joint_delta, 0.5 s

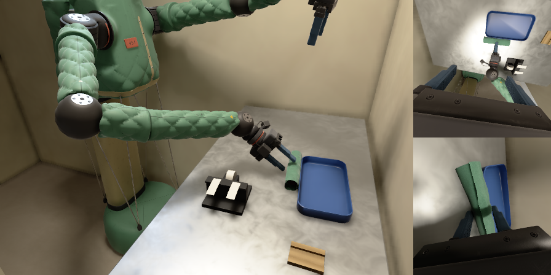R joints 71 46 -93 100 20 -50 -14, 919 -204 44, 79 10 -61, 61 7 79, 44. L joints 99 -5 -76 39 89 -115 46, 948 -144 453, -18 8 -98, -1 -100 -8, 110. Torso joints 751. Base. Camera 1059 -1034 579, -42 78 -47, 89 46 -4

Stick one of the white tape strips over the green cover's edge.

R569473492470773381465500 L500500500498500500499500
